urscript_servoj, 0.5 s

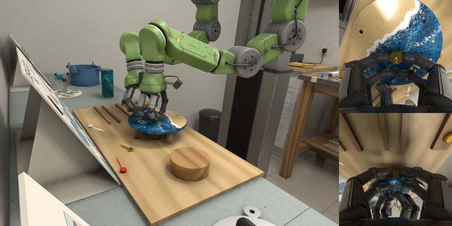R joints -11 -13 56 61 163 121 -25, 484 -16 56, 1 43 -91, -100 2 0, 23, tips 18 -20 131, 18 19 130, -18 19 130, -18 -20 130. L joints -18 -5 52 62 54 -140 -74, 494 67 66, 0 0 -100, 83 56 0, 21, tips 19 19 131, 18 -18 130, -18 -11 128, -18 11 128. Torso joints 722. Base. Camera 851 661 340, -54 -76 -35, -83 56 6
servoj([-0.1842, -0.2283, 0.9715, 1.0726, 2.8526, 2.1093, -0.4356]) # right
rq_move(208) # right
set_thumb([0.018, -0.020, 0.131]) # right
set_index([0.018, 0.019, 0.130]) # right
set_middle([-0.018, 0.019, 0.130]) # right
set_ring([-0.018, -0.020, 0.130]) # right
servoj([-0.3081, -0.0883, 0.9042, 1.0883, 0.9395, -2.4437, -1.2934]) # left
rq_move(212) # left
set_thumb([0.019, 0.019, 0.131]) # left
set_index([0.018, -0.018, 0.130]) # left
set_middle([-0.018, -0.011, 0.128]) # left
set_ring([-0.018, 0.011, 0.128]) # left
set_torso([0.722])
set_base([0.000, 0.000, 0.0000])

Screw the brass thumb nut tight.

servoj([-0.1854, -0.2263, 0.9667, 1.0689, 2.8523, 2.1041, -0.4339]) # right
set_index([0.018, 0.020, 0.131]) # right
set_middle([-0.018, 0.022, 0.132]) # right
set_ring([-0.018, -0.021, 0.132]) # right
servoj([-0.3206, -0.0906, 0.7834, 1.2665, 1.0283, -2.5559, -2.2546]) # left
rq_move(243) # left
set_thumb([0.018, 0.015, 0.130]) # left
set_index([0.020, -0.011, 0.128]) # left
set_middle([-0.018, -0.012, 0.129]) # left
set_ring([-0.018, 0.012, 0.129]) # left
